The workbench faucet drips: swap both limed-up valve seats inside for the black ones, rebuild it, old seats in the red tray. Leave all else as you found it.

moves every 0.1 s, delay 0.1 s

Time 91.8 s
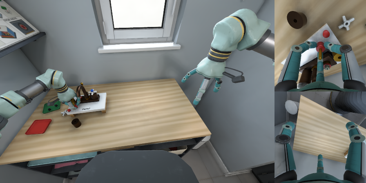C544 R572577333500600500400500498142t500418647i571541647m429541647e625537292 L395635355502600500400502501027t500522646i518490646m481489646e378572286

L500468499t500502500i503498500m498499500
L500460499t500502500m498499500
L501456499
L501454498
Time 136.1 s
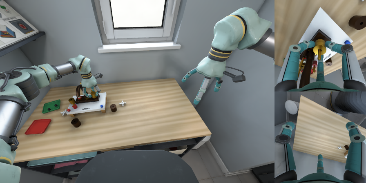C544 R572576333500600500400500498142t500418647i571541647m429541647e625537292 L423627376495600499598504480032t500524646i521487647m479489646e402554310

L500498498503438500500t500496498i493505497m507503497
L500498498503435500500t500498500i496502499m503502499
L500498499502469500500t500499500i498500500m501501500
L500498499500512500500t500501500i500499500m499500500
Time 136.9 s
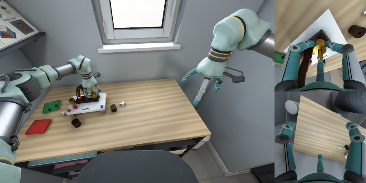C544 R572577333500600500400500498142t500418647i571541647m429541647e625537292 L423627376496600499600504493034t500525646i522487647m478488647e402556310

L500499498500492500500t500492497i488507494m511506495
L500499498502460500500t500491497i487508495m512506495
L501498499503438500500t500495498i491506496m508504497
L501498498503435500500t500497499i493504498m505503498
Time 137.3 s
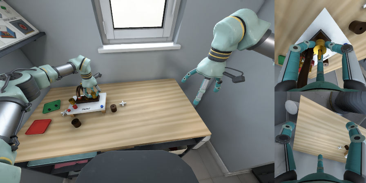C544 R572577333500600500400500498142t500418647i571541647m429541647e625537291 L423627376496600499600504508030t500523646i521488646m480489646e402556310

L500498498501469500500t500499499i498501499m502501499
L500498499499512500500t500501500i500499500m499500500
L500498499498549500500t500502500i501499499m498499500
L500498499498565500500t500500501i498501499m501500500e504499502
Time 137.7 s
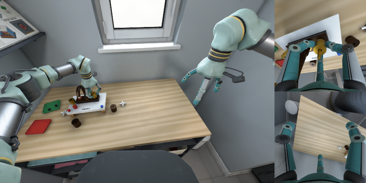C544 R572577333500600500400500498142t500418647i571541647m429541647e625537292 L423627376496600499596504528033t500525646i522487647m479488646e402556310

L500498498498553500500t500496499i493505497m506503498
L500499498499528500500t500492497i488508495m511506495
L500499498500491500500t500489495i484510493m516509493
L501499498502460500500t500494498i490507496m510505496
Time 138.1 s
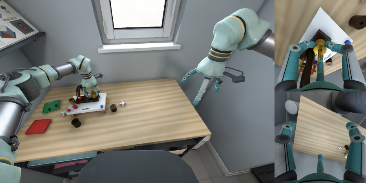C544 R572576333500600500400500498142t500418647i571541647m429541647e625537291 L423627376495600499597504478031t500523646i520488646m480489646e402555310

L501498498503438500500m509504497
L500498498503435500500t500496499i493504498m507503498
L500499498501469500500t500498499i497501499m502502499
L500499499499512500500t500501500i500500499m499500500
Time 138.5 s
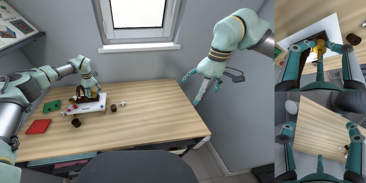C544 R572576333500600500400500498142t500418647i571541647m429541647e625537292 L423627376496600499593504537031t500524646i521488647m480488646e402557310

L500499499498549500500t500502500i501499500m498500500
L500499499498564500500t500500501i498501499m501500500
L500498498498552500500t500496499i493504498m506503498
L500498498499532500500t500492497i489507496m511505496
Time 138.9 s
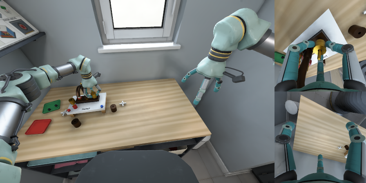C544 R572576333500600500400500498142t500418647i571541647m429541647e625537292 L423627376495600499600505493034t500525647i522487646m478489646e402556310

Lt500492497i488508495m512506495
Lt500494498i491507496m510504496
Lt500495498i493506497m508503497
Lt500496498i494506497m507502497
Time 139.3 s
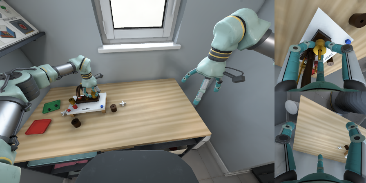C544 R572576333500600500400500498142t500418647i571541647m429541647e625537291 L423627376495600499597504474031t500523646i520487646m479490646e402555310

Lt500497499i495505498m506502498
hold
L500498498500496500500
L500498498501477500500
L500498499502455500500
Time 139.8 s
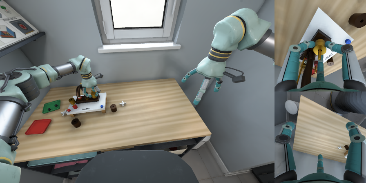C544 R572576333500600500400500498142t500418647i571541647m429541647e625537291 L423627376495600499597504476031t500524646i521487647m479489646e402555310

L501498499503437500500t500497499m505502498
L501498499503435500500t500498499i495502498m503502499
L501498499502469500500t500499500i498501500m501501500
L500498499500512500500t500501500i501500500m499500500
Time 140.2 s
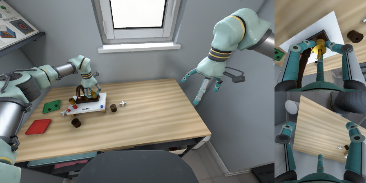C544 R572576333500600500400500498142t500418647i571541647m429541647e625537292 L423627376496600499596505526032t500524646i521488647m480488646e402556310

L500498498498549500500t500502500i502499500m498499500
L500499498497564500500t500499500i499501500m501501500
L500499498498552500500t500501500m501500500
L500499498499528500500t500496499i493504497m506503498
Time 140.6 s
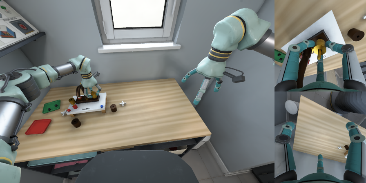C544 R572576333500600500400500498142t500418647i571541647m429541647e625537292 L423627376495600499600505502035t500525646i523487647m478488646e402555310

L500499499500492500500t500492497i488507494m512506495
L500498499502460500500t500500501i499501499m501499500e504510502
L500498499503438500500t500501501
L500498498503435500500t500506501i503497500m496497500
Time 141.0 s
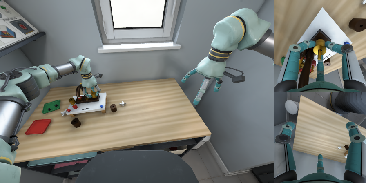C544 R572576333500600500400500498142t500418647i571541647m429541647e625537292 L423627376495600499600505499033t500524647i522488646m479488647e402556310

L500498498501469500500i503497500m496498500
L500499498499512500500i503497500
L500499498498549500500t500501500i501499500m499500500
L500499499498565499500t500495500i496502500m504503500
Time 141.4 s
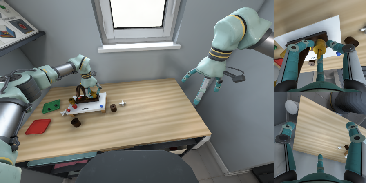C544 R572576333500600500400500498142t500418647i571541647m429541647e625537292 L423626376496600499594504533041t500529647i525486646m476485647e402556310

L500498498498552499500t500495499i496503499m504503499
L499498499499528500500i498501500m502502500
L499498498500491500500t500496499i496502499m504502499
L500499498502460500500t500492497i490506496m510505496
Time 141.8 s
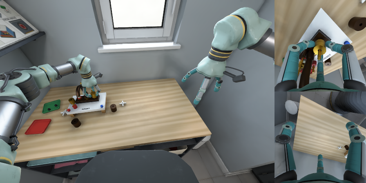C544 R572576333500600500400500498142t500418647i571541647m429541647e625537292 L423626376496600499598504478034t500524646i522487646m478488646e402555310

L500499498503438500500t500489496i486508494m514508494
L500499498503435501500t500493497i490505496m509506496
L500498498501469500500t500498499i497501499m502502499
L500498499500512500500t500502500i501498500m498499500
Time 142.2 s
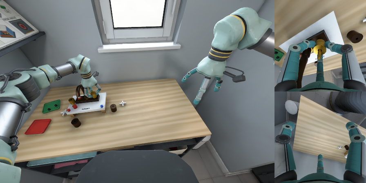C544 R572576333500600500400500498142t500418647i571541647m429541647e625537291 L423626376496600499596504526030t500522646i521489646m481488646e402556310

L500498498498549500500t500503500i502498500m496499500
L500498498498565500500t500500501i499500500m501501500
L500498499498553500500t500495499i493504498m507504498
L500499499499528500500t500490497i487508495m513507495
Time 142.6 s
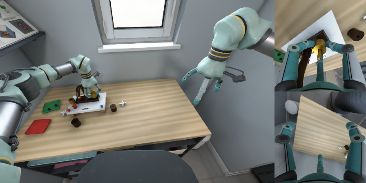C544 R572576333500600500400500498142t500418647i571541647m429541647e625537292 L423626376496600500600504493034t500525646i522487646m479488646e402554310

L500499499500491500500t500488495i484510493m516509493
L500499499502460500500t500490496i488508494m513506494
L500499498503438500500t500493497i490506496m511505496
L500499498503435500500t500495498i493504497m507504497
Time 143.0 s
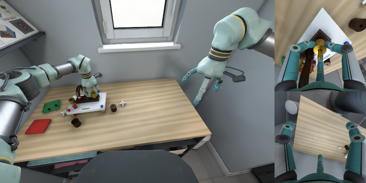C544 R572576333500600500400500498142t500418647i571541647m429541647e625537292 L423626376495600499599504491030t500522646i520488646m480489646e402554310

L500499498501469500500t500498499i497501499m502501499
L500499499499512500500t500501500i500499500m499500500
L500499499498549500500t500502500i501499500m498499500e505500502
L500498499498564500500t500499500i499501500m501500500
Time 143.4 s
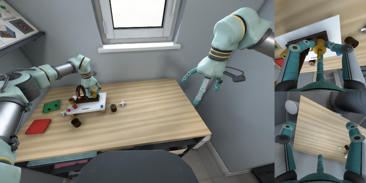C544 R572576333500600500400500498142t500418647i571541647m429541647e625537292 L423626376496600499596504527033t500524646i521487646m479489646e402555310

L500498498498552500500t500495499i494505498m507503498
L500498498499528500500t500490497i487508495m513507495
L500499498500492500500t500490496i487508494m514507494
L500498499502460500500t500492497i489507495m511505496
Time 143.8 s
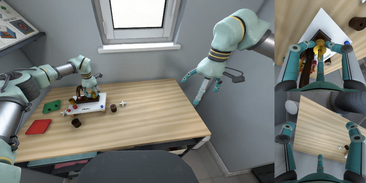C544 R572577333500600500400500498142t500418647i571541647m429541647e625537292 L423627376495600499598504478030t500522646i520488646m479489646e402555310

L500498498503438500500t500495498i492505497m508504497
L500498498503435500500t500497499i494503498m505503498
L500499498501469500500t500499499i498501499m502501499
L500499498500512500500t500501500i500499500m499500500
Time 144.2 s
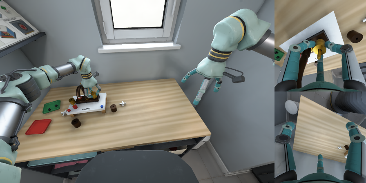C544 R572577333500600500400500498142t500418647i571541647m429541647e625537292 L423627376496600499596504526031t500523646i521488646m480489646e402556310

L500499498498549500500t500502500i501499500m498499500
L500498499497564500500t500500501i499500500m500500501
L500498499498552500500t500498499i496503498m503501499
L500498499499528500500t500493498i490506496m509505497
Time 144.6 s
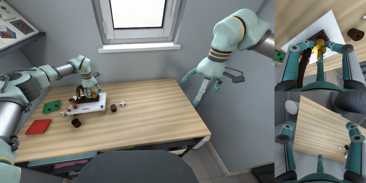C544 R572577333500600500400500498142t500418647i571541647m429541647e625537292 L423627376495600499600505493034t500525647i522487647m478488647e402555310

L500499498501492500500t500489495i485509493m515508493
L500498498502460500500t500491496i488508494m513506494
L500498498503438500500t500493497i490507495m511505495
L500498498503435500500t500496498i493504497m507504497e503512502
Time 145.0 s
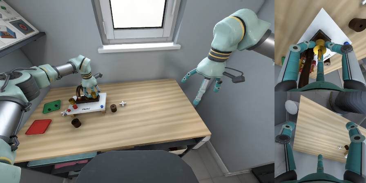C544 R572577333500600500400500498142t500418647i571541647m429541647e625537291 L423627376495600499600505499030t500522645i521488646m480489646e402555310

L500498498501469500500t500498499i497501499m502502499
L500498499499512500500t500501500i500499500m499500500
L500498498498549500500t500502500i501498500m498499500
L500498499497565500500t500500501i498501500m502500500
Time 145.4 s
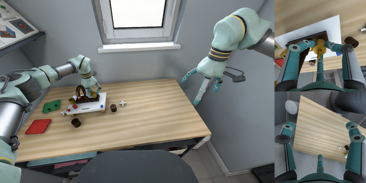C544 R572576333500600500400500498142t500418647i571541647m429541647e625536291 L423626376496600499596505528033t500524646i522487646m479489646e402556310

L500498498498553499500t500494499i492506497m509504497
Lt500489496i485510493m515508493
Lt500489495i485510492m516509492
Lt500492497i488508495m512506495
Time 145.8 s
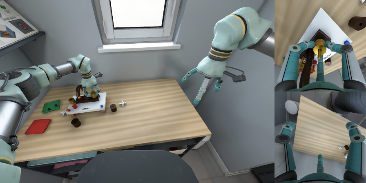C544 R572576333500600500400500498142t500418647i571541647m429541647e625536292 L423626376496600499597504476030t500522646i520487646m480489646e402554310

Lt500494498i491506496m511504496
Lm510504496
Lt500495498i492506497m510503497
Li493506497m509503497
L500499498500496500500t500496498i494505497m508503497
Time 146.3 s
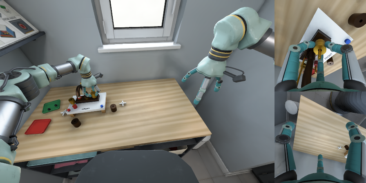C544 R572576333500600500400500498142t500418647i571541647m429541647e625536291 L423626376496600499596504474031t500523646i520487646m479489646e402554310

L500499499501477501500m507502497
L500499499502455501500t500497499i495504498m507502498
L500499499503437501500t500495498i493504497m508503497
L500499499503435500500m507504497
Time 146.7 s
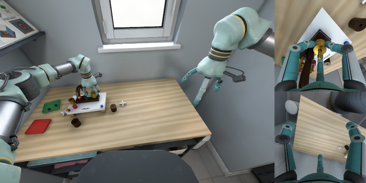C544 R572576333500600500400500498142t500418647i571541647m429541647e625536292 L423626376496600499599504491031t500523646i521488646m480488646e402555310

L500499499502469500500t500498499i497501499m502502499
L500499499500512500500t500501500i501500500m499500500
L500499498498549500500t500503500i502499500m498499500
L500499498497564500500t500499500i498501499m502500499
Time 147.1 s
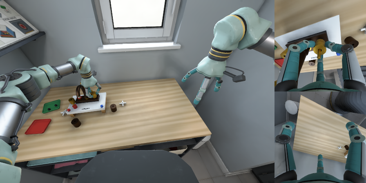C544 R572576333500600500400500498142t500418647i571541647m429541647e625537292 L423626376496600499596504527033t500524646i522487646m479488646e402555310

L500499498498552500500t500494498i491505497m509504497
L500498498499528500500t500489496i485509494m515508494
L500498498501492500500t500488495i484510492m517509492
L500498499502460500500t500489496m516508493
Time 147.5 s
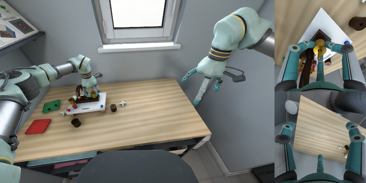C544 R572576333500600500400500498142t500418647i571541647m429541647e625536292 L423626376495600499598505479031t500523645i521487646m479489646e402554310

L500498499503438500500i485509493
L500498499503435500500t500492497i488507495m512506495
L500498499502469500500t500497499i496502499m504502499
L500498499500512500500t500501500i501500500m499500500
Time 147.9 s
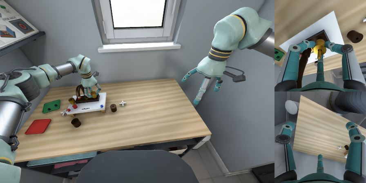C544 R572576333500600500400500498142t500418647i571541647m429541647e625536292 L423626376496600499594504533031t500523646i521488646m480489646e402555310

L500498498498549500500t500502500i502499500m498499500
L500499498497564500500t500500501i498501500m502500500
L500499498497552500500t500495499i493504498m508503498
L500499498499528500500t500491497i487508495m513506495
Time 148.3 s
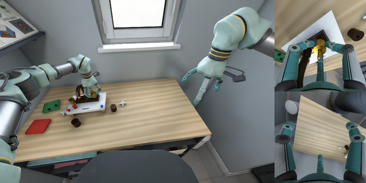C544 R572576333500600500400500498142t500418647i571541647m429541647e625536292 L423626376495600499600505493034t500524646i522487647m478489646e402554310

Re498500503 L500498499501492500500t500489495i485511492m515508493e503506502
L500498499502460500500t500492497i488509495m512505495
L500498499503438500500t500494498i491507496m510504496
L500499499503435500500t500496498i493504497m507502497
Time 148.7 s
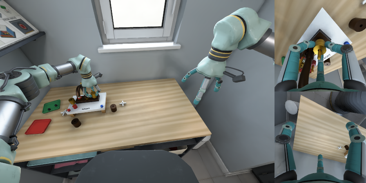C544 R572576333500600500400500498142t500418647i571541647m429541647e625537292 L423626376495600499600505499031t500523646i521488647m480490646e402555310

L500499499502469500500t500498499i497501499m502501499
L500498499500512500500t500500499i500499500m499500500
L500498498498549500500t500502500i501499500m498500500
L500498498497565500500t500500501i498502499m502500500
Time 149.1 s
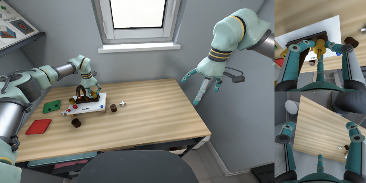C544 R572577333500600500400500498142t500418647i571541647m429541647e625537292 L423627376495600500596504528034t500524646i522486647m478489646e402556310

L500499498498553499500t500496499i493505497m507502498
L500499498499528499500t500492497i488507495m512505496
L500499498500491500500t500490496i486509494m514507494
L500498498501460500500t500492497i488508495m512506495
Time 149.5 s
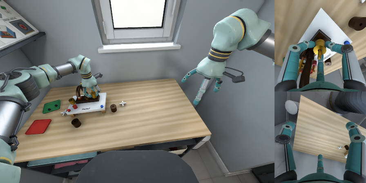C544 R572577333500600500400500498142t500418647i571541647m429541647e625537292 L423627376496600500597504478031t500523646i520487646m479490646e402555310

L500498499502438501500i489507495m511505495
L500498499503435500500t500495498i491504497m507504497
L500498499502469500500t500498499i497501499m502502499
L500498498500512500500t500501500i500499500m499500500
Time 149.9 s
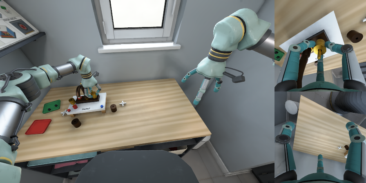C544 R572576333500600500400500498142t500418647i571541647m429541647e625537292 L423626376496600499594504533031t500523646i521488646m480489646e402556310

L500499498498549500500t500502500i501499500m498499500
L500499498497564500500t500500501i498501499m501500500
L500499498498552500500t500495499i493506497m508502498
L500498499499528500500t500490496i486508494m514507494
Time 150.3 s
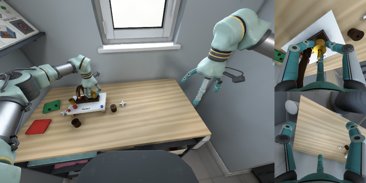C544 R572576333500600500400500498142t500418647i571541647m429541647e625537292 L423626376495600499600505493034t500524646i522487646m478489646e402554310

L500498499501492500500t500490496i486508494m513507494e504506502
L500498499502460500500t500493497i489507495m511505495
L500498498503438500500t500494498i491506496m510505496
L500498498503435500500t500496498i493504497m507503497
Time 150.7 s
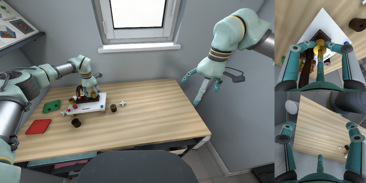C544 R572576333500600500400500498142t500418647i571541647m429541647e625537292 L423626376495600499600505499030t500523646i520488646m480489646e402555310

L500498499501469500500t500498499i497501499m502501499
L500498499500512500500t500501500i500499500m499500500
L500498499498549500500t500502500i501499500m498499500
L500498498498565500500t500500501i499501500m501500500
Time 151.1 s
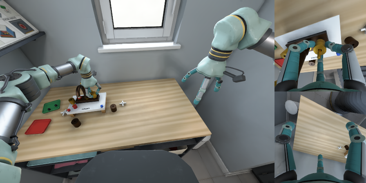C544 R572576333500600500400500498142t500418647i571541647m429541647e625537292 L423626376496600499596504528033t500524646i521487646m479489646e402555310

L500499498498553500500t500495498i493506497m508503497
L500499498499528500500t500490496i487508494m514507494
L500499498500491500500t500488495i484510492m516508493
L500498499502460500500t500490496i486509493m514507494
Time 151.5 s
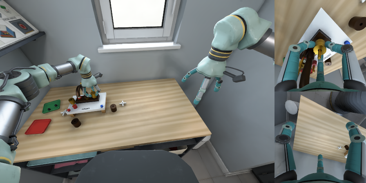C544 R572576333500600500400500498142t500418647i571541647m429541647e625537292 L423626376495600500597505478030t500523645i520488646m480489645e402554310

L500498499503438500500
L500498499503435500500t500493498i489506496m510506496
L500498498501469500500t500498499i496502499m503502499
L500498498499512500500t500501500i500499500m499500500
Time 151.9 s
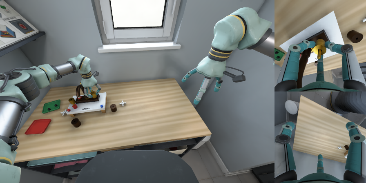C544 R572576333500600500400500498142t500418647i571541647m429541647e625537292 L423626376496600499594504533030t500523646i521488646m480489646e402555310

L500499498498549500500t500502500i501499500m498499500
L500499499497564500500t500500501i498501499m501499500
L500499498498552499500t500495499i493506497m508503498
L500498498499532499500t500490496i486509494m514507494
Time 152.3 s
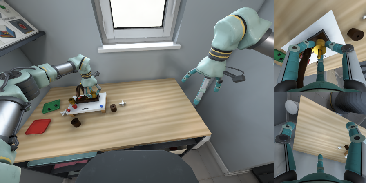C544 R572576333500600500400500498142t500418647i571541647m429541647e625537292 L423626376495600499600505493034t500524646i521487646m478488646e402554310

Lt500490496i486509494m514507494
L500498499500505500500t500493497i489507495m511505495
Lt500494498i491507496m510504496
Li492506497m509503497
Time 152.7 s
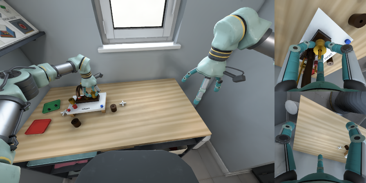C544 R572576333500600500400500498142t500418647i571541647m429541647e625537291 L423626376496600499597504474030t500523646i520487646m480490646e402553310

Lt500495498
Li493506497m508503497
L500498498500496500500t500496498i494505497m507502497
L500498498501478500500t500496499i495505498m507502498
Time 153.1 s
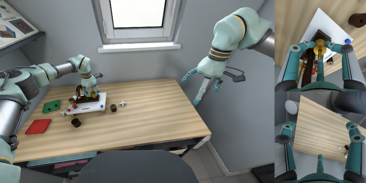C544 R572576333500600500400500498142t500418647i571541647m429541647e625537292 L423626376496600499597504475031t500523646i520487646m479489646e402553310

Re499500502 L500498498502455500500e503509501
L501498498503437500500t500495498i493504497m507503497
L501498499503434501500t500497499i494503498m505503498
L500499499502469500500t500499499i498501499m501501499
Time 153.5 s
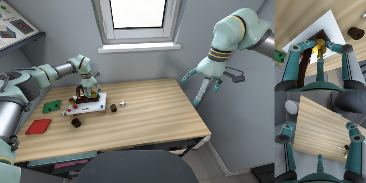C544 R572576333500600500400500498142t500418647i571541647m429541647e625537292 L423626376496600499598504517031t500523646i521488647m480488646e402555310

L500498499500512500500t500501500i500499500m499500500
L500498498498549500500t500502500i502499500m498499500
L500498498497565500500t500500501i499501500m500500501
L500499498498553500500t500497499i495503498m504501499
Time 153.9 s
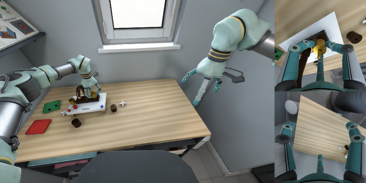C544 R572577333500600500400500498142t500418647i571541647m429541647e625537292 L423627376496600499599504511035t500525646i522487647m478488646e402556310

L500499498499528500500t500492497i489507496m510505496
L500499498500491500500t500489495i485509493m515508493
L500499498502460500500t500492497i488508495m512506495
L500498498503438500500t500494498i490507496m510505496
